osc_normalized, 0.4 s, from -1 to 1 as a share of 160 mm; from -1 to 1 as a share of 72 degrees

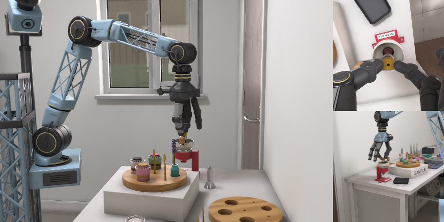R 563 -377 181, 0 1 -100, 61 79 1, 18, tips 0 -22 175, 30 95 176, 0 20 177, -30 95 176. Camera 222 -1555 417, 23 96 -14, 97 -23 -1

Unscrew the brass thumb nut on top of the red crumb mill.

[0.000, 0.003, 0.001, -0.004, -0.007, 0.504, 0.97, 0.000, -0.042, 0.018, 0.000, 0.028, -0.012, 0.000, 0.055, 0.029, 0.000, 0.028, -0.012]
